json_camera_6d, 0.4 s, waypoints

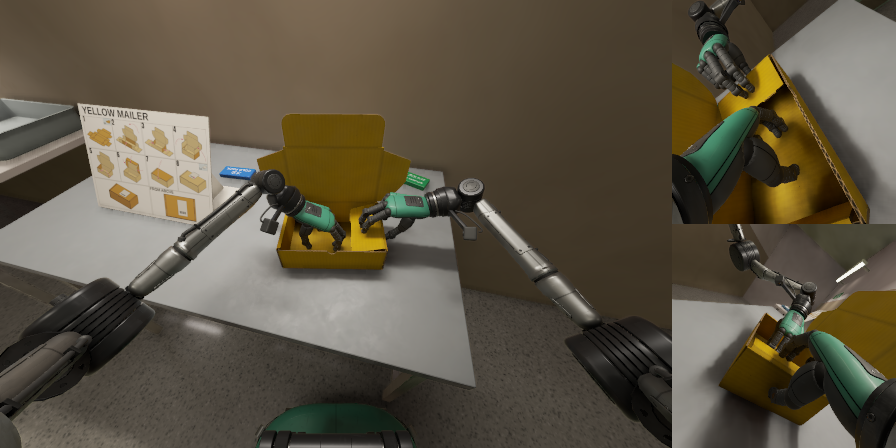R 100 20 566, -53 57 63, -85 -38 -37, 51, tips 15 14 124, 24 79 125, 6 82 125, -10 40 66, -22 39 60. L -38 57 598, 0 68 74, -100 0 0, 55, tips 15 -13 124, 23 -85 125, 6 -82 124, -10 -41 61, -22 -40 55. Base. Head 0 38. Camera 1271, 0 -69 -73
{"right": {"position": [0.100, 0.020, 0.566], "rotation": [-0.028, 0.732, -0.681, -0.847, -0.379, -0.372], "gripper": 0.051, "thumb": [0.015, 0.014, 0.124], "index": [0.024, 0.079, 0.125], "middle": [0.006, 0.082, 0.125], "ring": [-0.010, 0.040, 0.066], "little": [-0.022, 0.039, 0.060]}, "left": {"position": [-0.038, 0.057, 0.598], "rotation": [-0.001, 0.735, -0.678, -1.000, -0.001, 0.000], "gripper": 0.055, "thumb": [0.015, -0.013, 0.124], "index": [0.023, -0.085, 0.125], "middle": [0.006, -0.082, 0.124], "ring": [-0.010, -0.041, 0.061], "little": [-0.022, -0.040, 0.055]}, "base": [0.000, 0.000, 0.000], "head": [0.001, 0.664]}

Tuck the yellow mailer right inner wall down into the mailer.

{"right": {"position": [0.108, 0.033, 0.581], "rotation": [-0.029, 0.728, -0.685, -0.900, -0.318, -0.300], "gripper": 0.038, "thumb": [0.015, 0.024, 0.123], "index": [0.024, 0.076, 0.125], "middle": [0.006, 0.078, 0.125], "ring": [-0.010, 0.040, 0.064], "little": [-0.021, 0.039, 0.058]}, "left": {"position": [-0.042, 0.065, 0.607], "rotation": [-0.003, 0.731, -0.683, -1.000, -0.009, -0.005], "gripper": 0.058, "thumb": [0.015, -0.010, 0.125], "index": [0.024, -0.084, 0.125], "middle": [0.006, -0.083, 0.125], "ring": [-0.010, -0.041, 0.064], "little": [-0.021, -0.040, 0.058]}, "base": [0.000, 0.000, 0.001], "head": [0.000, 0.664]}
